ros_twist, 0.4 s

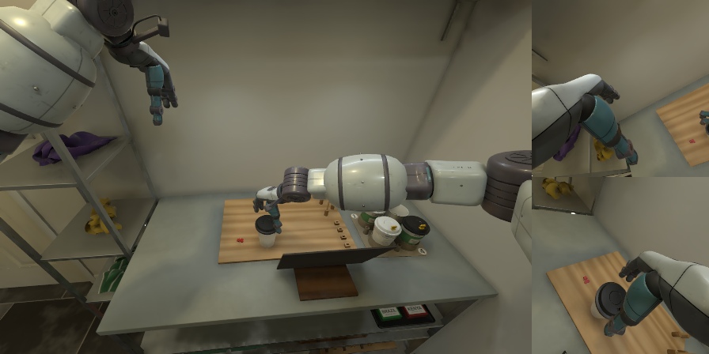R 687 -84 161, 0 -1 -100, 90 44 0, 109, tips 21 -7 153, 34 123 154, 9 123 154. L 743 197 561, 0 0 -100, -100 0 0, 119, tips 22 14 152, 30 -130 154, 6 -130 154. Base. Camera 139 -9 747, 81 -10 -58, -12 -99 0

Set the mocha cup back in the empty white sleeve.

right_twist: {linear: {x: 0.002, y: 0.009, z: -0.015}, angular: {x: 0.00, y: 0.00, z: 0.00}}
right_gripper: {position: 0.109}
right_thumb: {thumb_x: 0.000, thumb_y: 0.000, thumb_z: 0.000}
right_index: {index_x: 0.000, index_y: 0.000, index_z: 0.000}
right_middle: {middle_x: 0.000, middle_y: 0.000, middle_z: 0.000}
left_twist: {linear: {x: 0.000, y: 0.000, z: 0.000}, angular: {x: 0.00, y: 0.00, z: 0.00}}
left_gripper: {position: 0.119}
left_thumb: {thumb_x: 0.000, thumb_y: 0.000, thumb_z: 0.000}
left_index: {index_x: 0.000, index_y: 0.000, index_z: 0.000}
left_middle: {middle_x: 0.000, middle_y: 0.000, middle_z: 0.000}
cmd_vel: {linear: {x: 0.000, y: 0.000}, angular: {z: 0.000}}
